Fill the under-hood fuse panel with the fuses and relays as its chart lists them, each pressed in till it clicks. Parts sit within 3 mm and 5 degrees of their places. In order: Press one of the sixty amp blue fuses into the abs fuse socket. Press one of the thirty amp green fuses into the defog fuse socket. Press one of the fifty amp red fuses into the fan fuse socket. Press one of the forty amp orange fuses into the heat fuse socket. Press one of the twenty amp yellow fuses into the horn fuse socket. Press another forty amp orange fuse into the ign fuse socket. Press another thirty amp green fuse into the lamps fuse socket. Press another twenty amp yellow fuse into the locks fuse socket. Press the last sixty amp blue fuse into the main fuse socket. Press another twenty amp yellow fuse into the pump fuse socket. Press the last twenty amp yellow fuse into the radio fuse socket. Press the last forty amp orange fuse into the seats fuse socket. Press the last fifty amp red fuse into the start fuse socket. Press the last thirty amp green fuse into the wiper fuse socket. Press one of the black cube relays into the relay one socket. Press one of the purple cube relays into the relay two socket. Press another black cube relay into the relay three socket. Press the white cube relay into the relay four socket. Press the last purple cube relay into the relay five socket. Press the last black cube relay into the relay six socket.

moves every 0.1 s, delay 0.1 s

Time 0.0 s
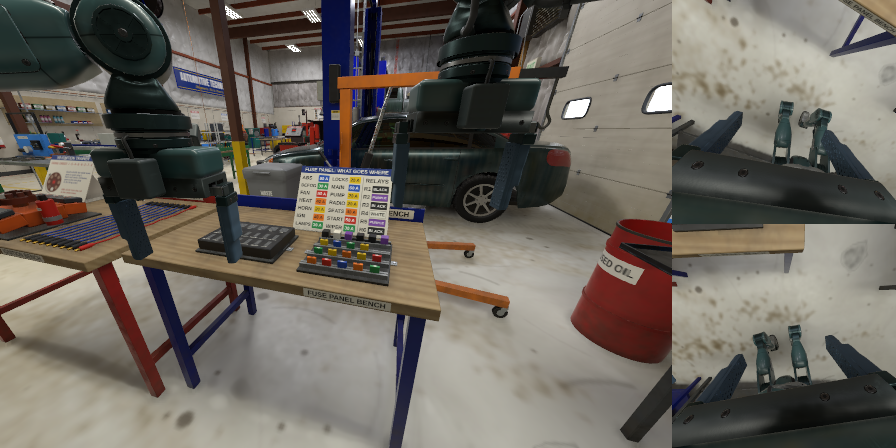C522 R535525319500600500600500493110e584487264 L455540314500600500600500492110e395501272 E504522

hold
R500498500 L500498500
R500492500e500492500 L500492500e500492500
R500483500e500483500 L500483500e500483500
R500476500e500477500 L500476500e500477500
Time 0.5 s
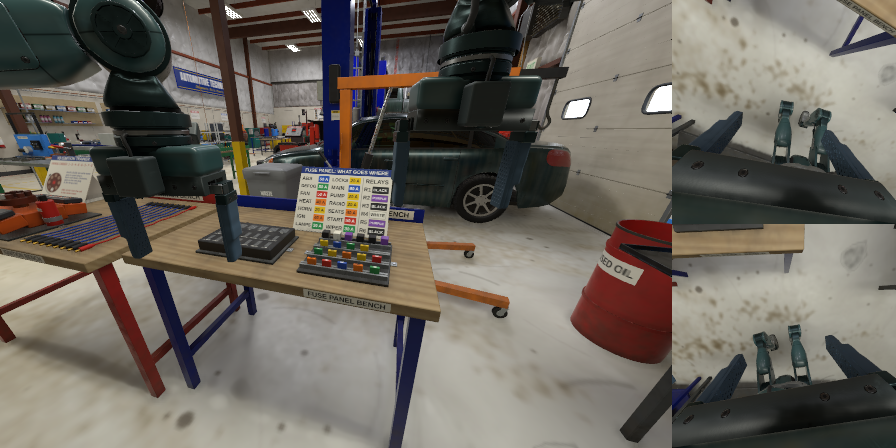C522 R535524319500600500600500493110e584487264 L455540314500600500600500492110e395501272 E504522

R500472500e498477500 L500472500e501476500
R500475500e499478500 L500475500e501477500
R500478500e500479500 L500478500e500479500
R500480500e500479500 L500480500e500479500
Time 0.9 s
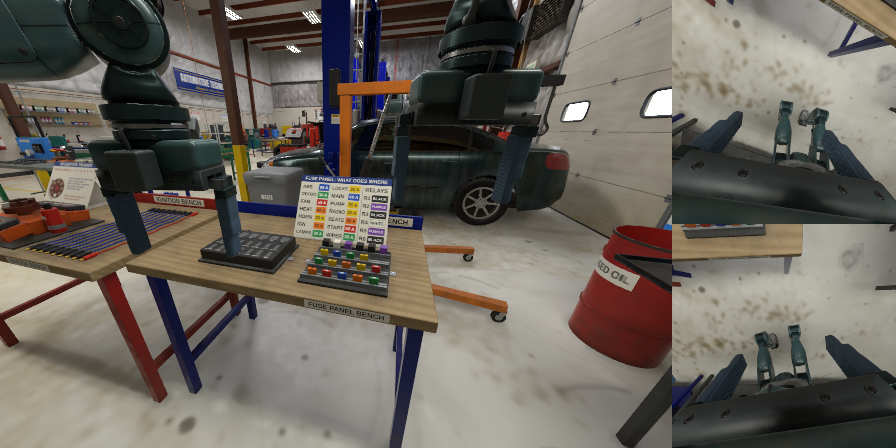C522 R535523319500600500600500493110e584487264 L455538314500600500600500492110e395501272 E504522

R500479500e500479500 L500479500e500479500
R500480500e500479500 L500480500e500479500
R500483500e501480500 L500483500e499480500
R500489500e502483500 L500489500e498484500
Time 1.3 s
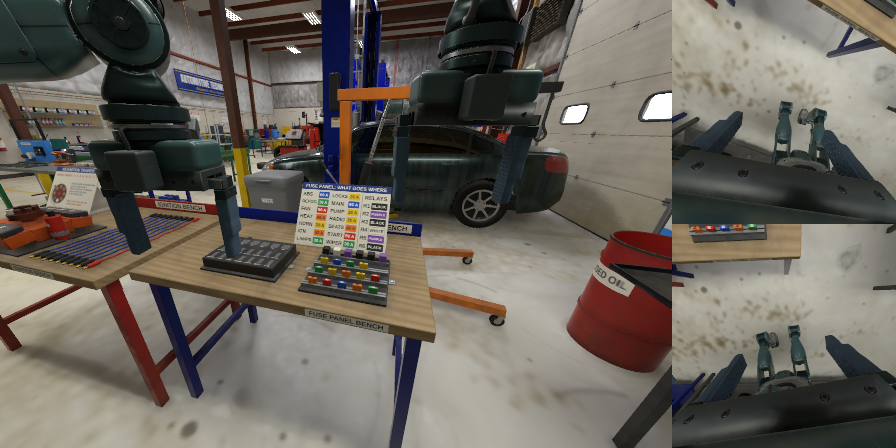C522 R535524319500600500600500493110e584487264 L455539314500600500600500492110e395501272 E504522

hold
hold
hold
hold
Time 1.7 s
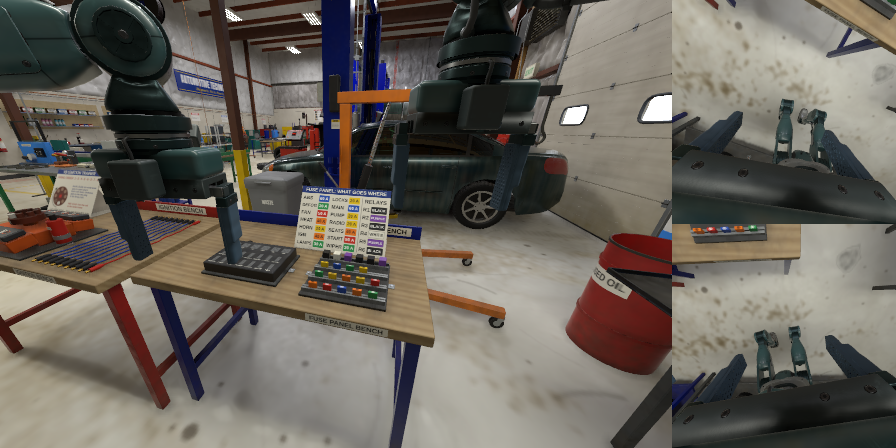C522 R535525319500600500600500493110e584487264 L455540314500600500600500492110e395501272 E504522

hold
B502501498
B508504493
B517508485
B527512476
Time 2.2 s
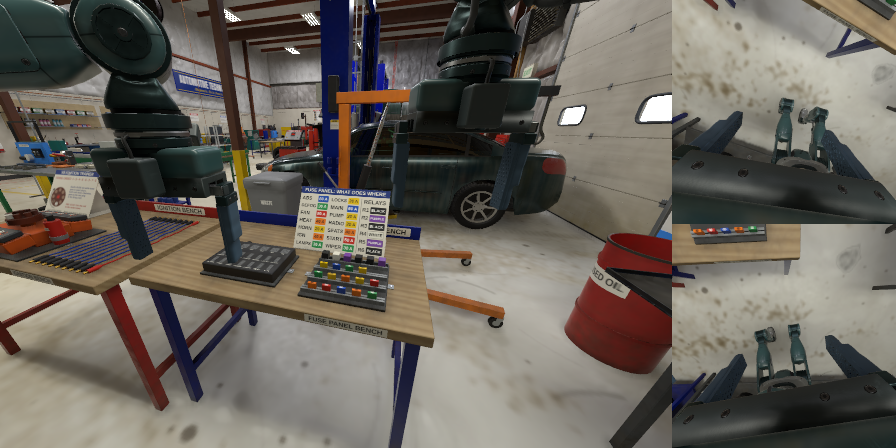C522 R535525319500600500600500493110e584487265 L455540314500600500600500492110e394501274 E504522

B537516467
B546520460
B552522455
B557524451
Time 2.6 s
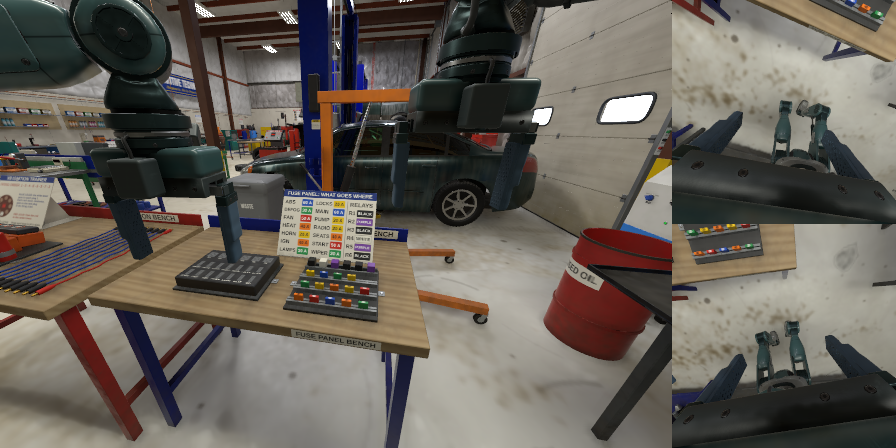C522 R535525319500600500600500493110e584487265 L455540314500600500600500492110e394501277 E504522

B561525447
B564526444
B564526444
B562526445
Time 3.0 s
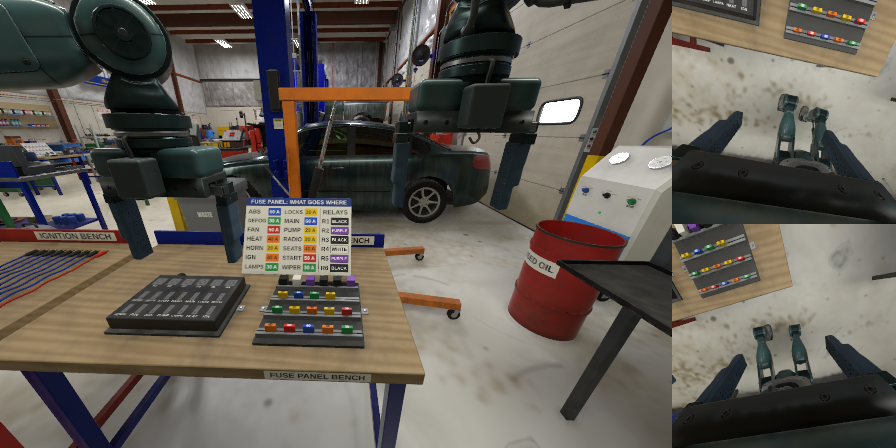C522 R535525319500600500600500493110e584487265 L455540314500600500600500492110e395501277 E504522

B559525448
B556523451
B551521456
B543518462
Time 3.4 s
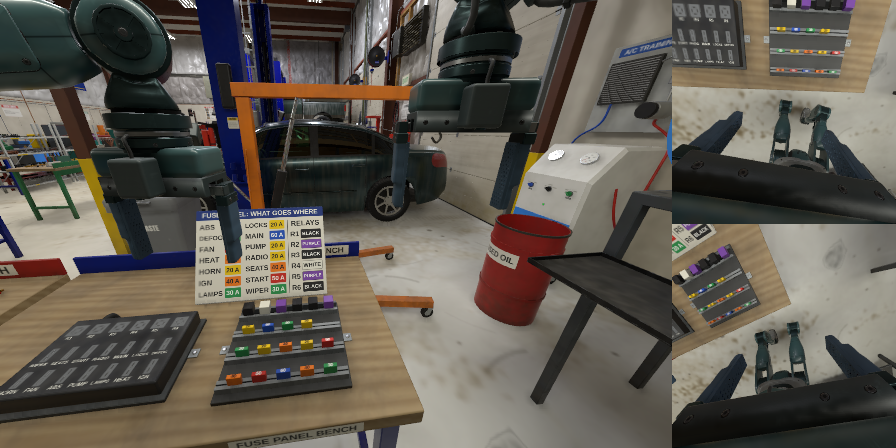C522 R535525319500600500600500493110e584487265 L455540314500600500600500492110e395501276 E504522

B534515469
B525511477
B515507486
B506503495
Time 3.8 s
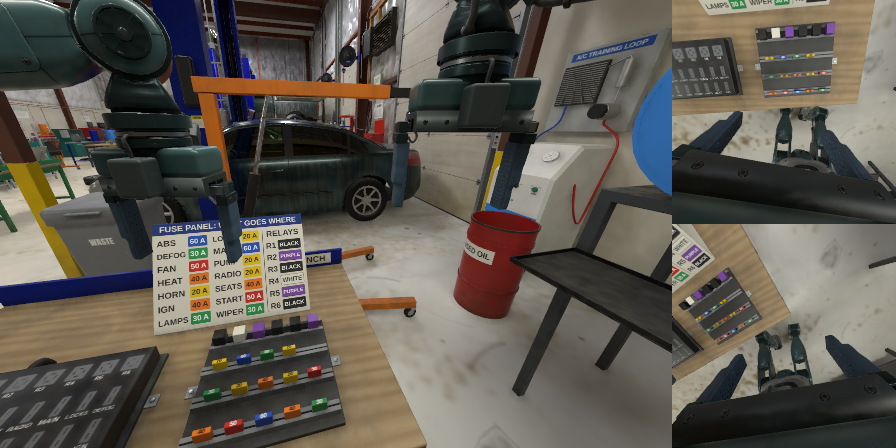C522 R535525319500600500600500493110e584487264 L455540314500600500600500492110e395501272 E504522

hold
hold
hold
hold
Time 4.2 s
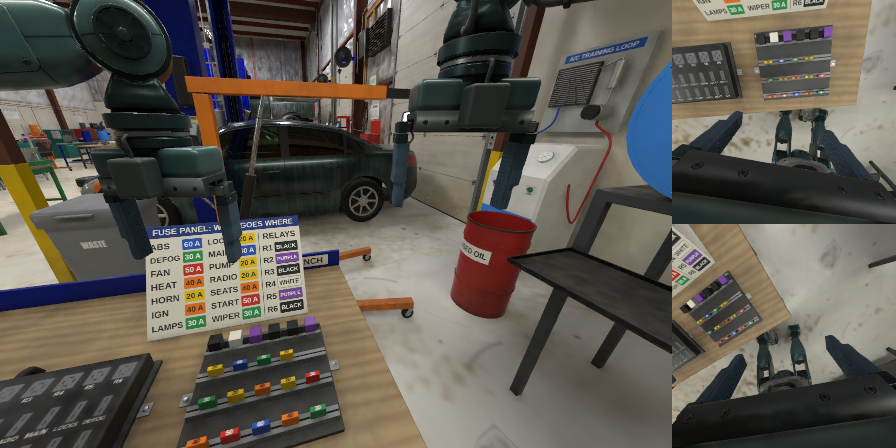C522 R535525319500600500600500493110e584487264 L455540314500600500600500492110e395501272 E504522

hold
hold
E503501
E521510
E552524
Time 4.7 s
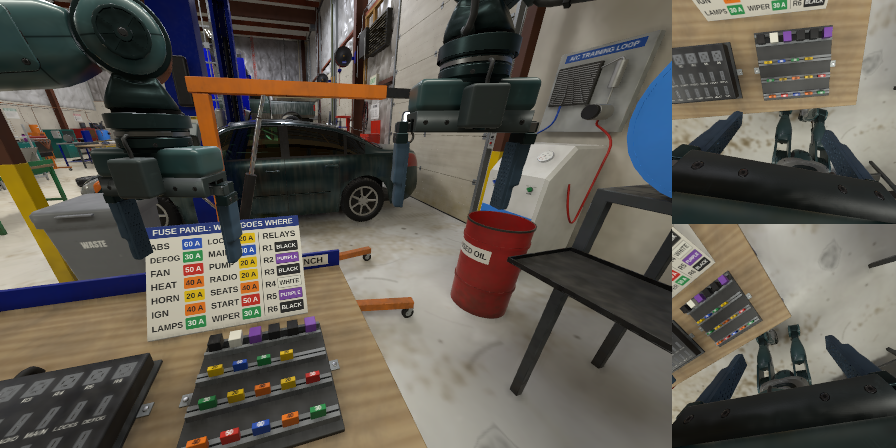C522 R535525318500600500600500493110e584487263 L455540314500600500600500492110e395501272 E504522

E586539
E611550
E618553
E605548
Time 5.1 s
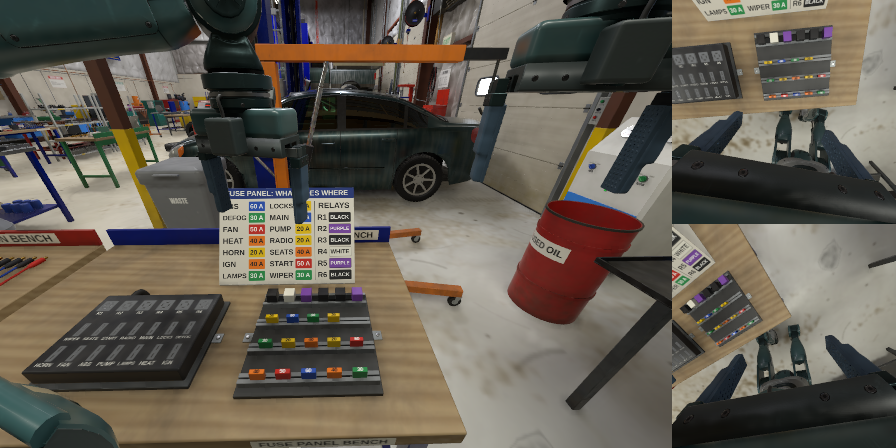C532 R564521301500600500591500459110e591483233 L487536324500600500591500458110e416498306 E524531

E575534
hold
hold
hold
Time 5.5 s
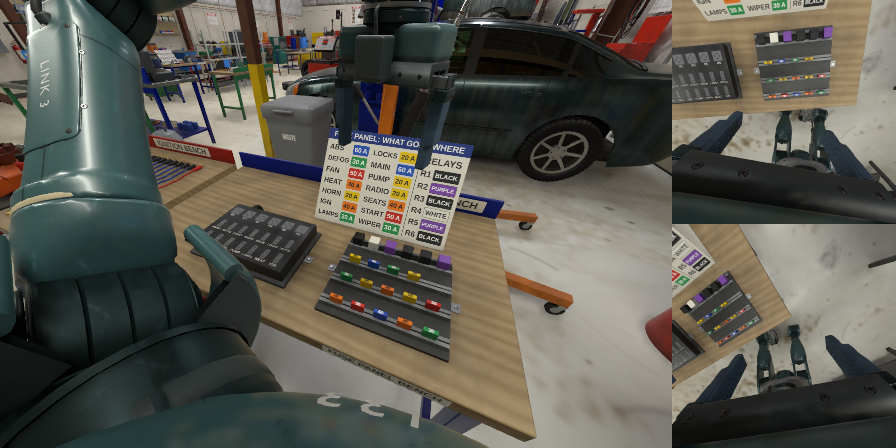C540 R584518278500600500574500433110e588480205 L518533324500600500574500432110e445495328 E542540

hold
hold
hold
R501500499 L500501500500500500460
R505500494 L500503501500502500460
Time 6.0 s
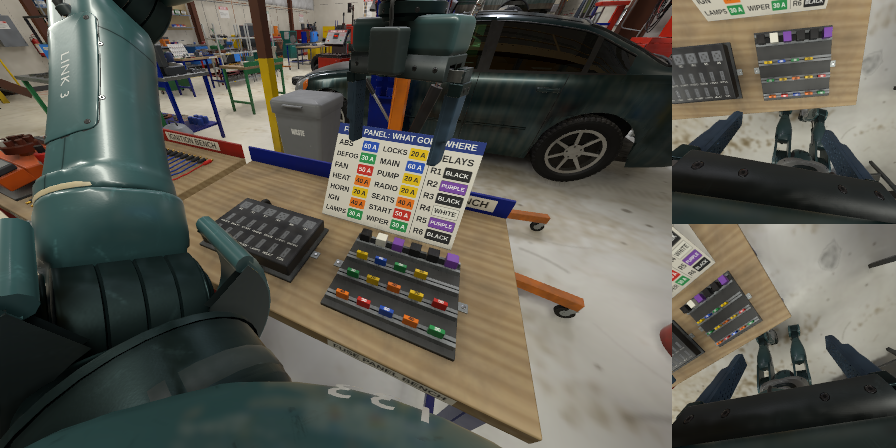C540 R584518277500600500573500432110e588480204 L519533324500600500573500431105e446495329 E543540

R510500488 L501507502500506500460
R517500481 L502513504500512500460
R522500476 L503519506500516500460
R524500473e509506475 L505526510500518500460
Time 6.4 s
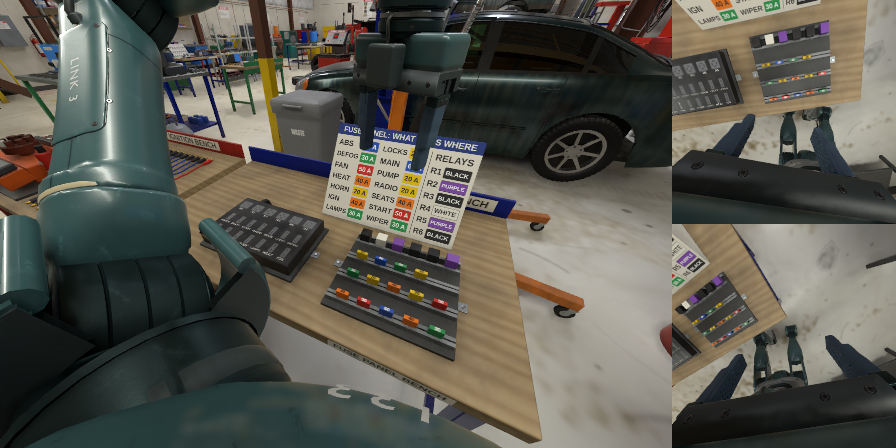C540 R591518270500600500573500432110e592482197 L520539326500600500561500421069e446498332 E543540

R522500474 L506532513500519500460
R517500480e511509483 L506538515500520500462e504516512
R513500487e513510490 L506542516500520500500e504516512
R507501493e508507496 L507546517500520500500e505518512
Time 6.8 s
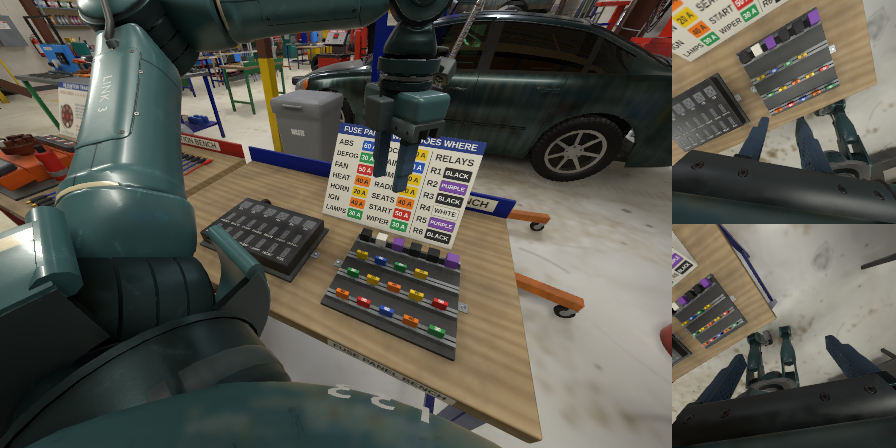C540 R599518261500600500573500432110e597486189 L522554332500600500537500407033e448504337 E543540

L507549517500520500500e506520513
L507551516500520500500e507521512
L506551516501520500500e508520511
L506550515501520499500e508521510
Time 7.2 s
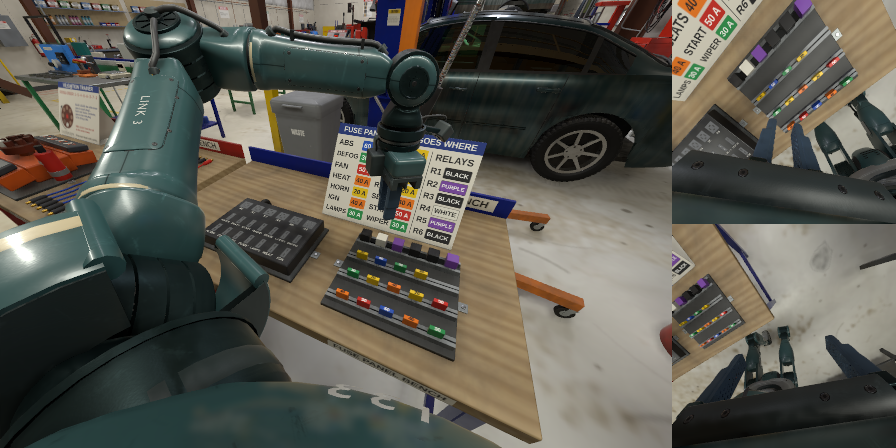C540 R599518261500600500573500432110e597486189 L525575339499600500508500400022e451513342 E543540

L507549515500520499500e509520510
L506547514500519500500e511520509
L505544513500519500500e511517507
L504539509500519500500
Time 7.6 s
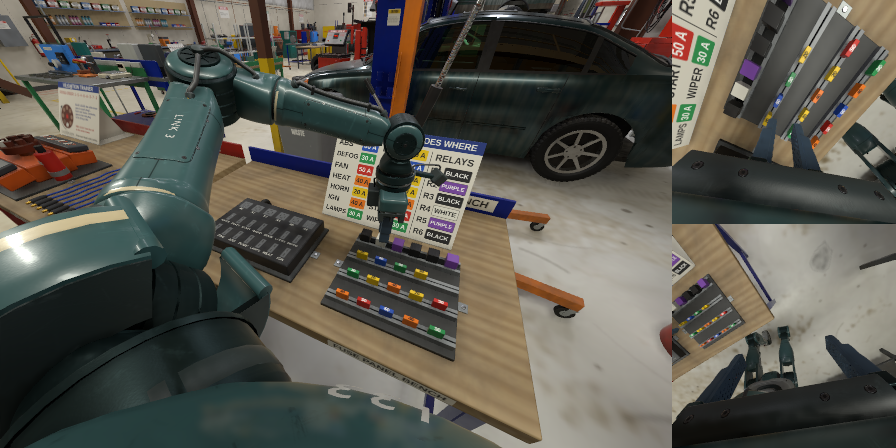C540 R599518261500600500573500432110e597486189 L528595345500600500479499402022e456521346 E543540

L502535505500519499500
L501528502501515499500
L500523501501510500500
L500515500
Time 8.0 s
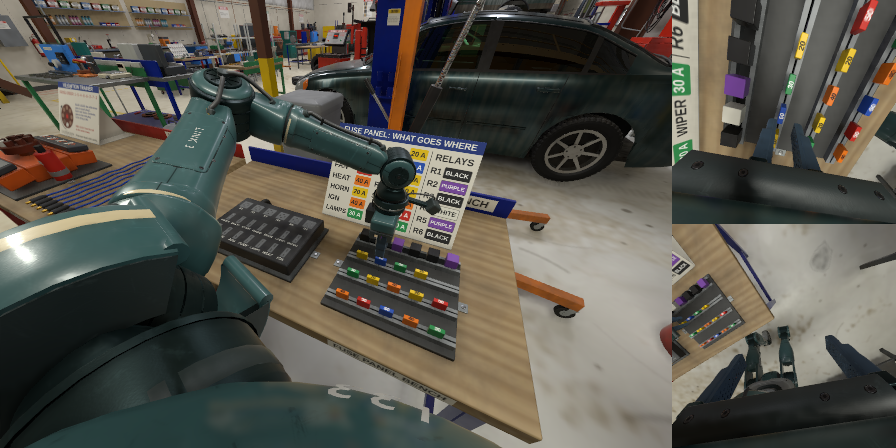C540 R599518261500600500573500432110e597486189 L529608346500600500458500409022e459527347 E543540

L500510500500501500500
hold
hold
hold
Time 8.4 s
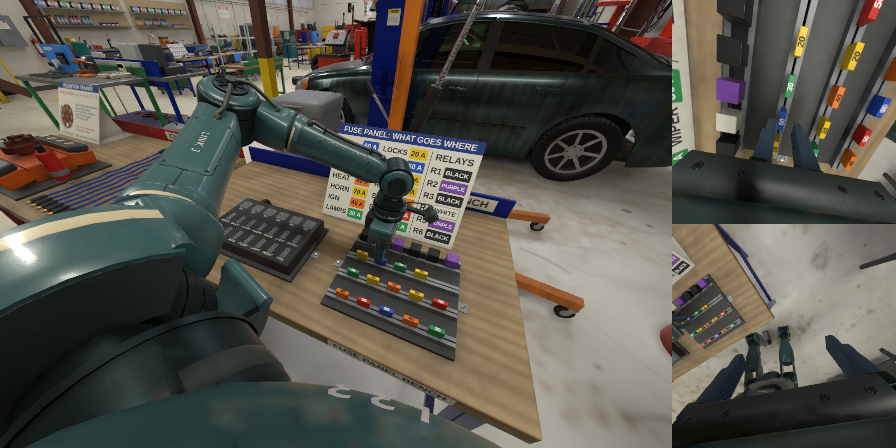C540 R599518261500600500573500432110e597486189 L529610346500600500457500409022e459528348 E543540

L500500500
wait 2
L502506501
L503512503500500500494e502514503
L503515502
L501514501500499500500
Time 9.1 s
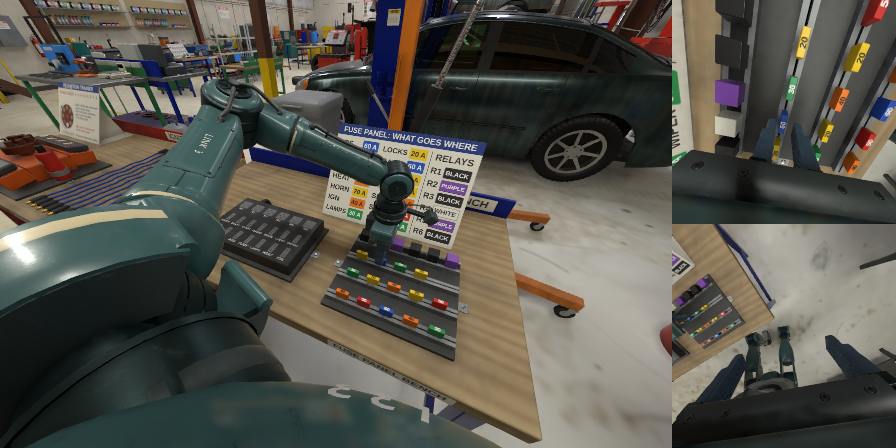C540 R599518261500600500573500432110e597486189 L530614347500600500457500410022e460532348 E543540

L500508500
L500503500
hold
L500500500500500500482
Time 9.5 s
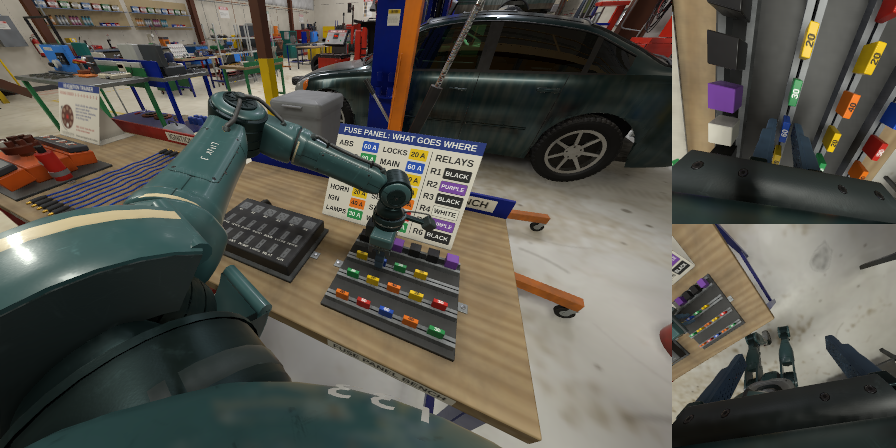C540 R599519261500600500573500432110e597486189 L530617347500600500458500409016e460533349 E543540

hold
hold
hold
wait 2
L500496500
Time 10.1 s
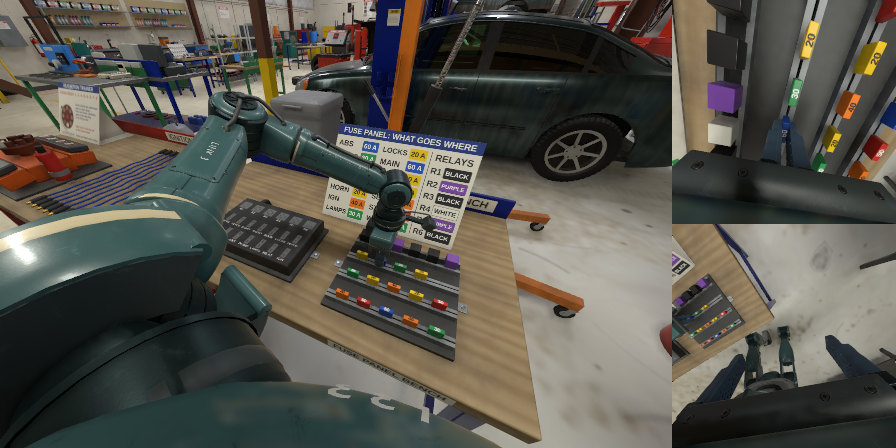C540 R599519261500600500573500432110e597486189 L530617347500600500458500409008e460533349 E543540

L500491500
L500485500500499500500
L499479500500497500500
L494475501500491500500
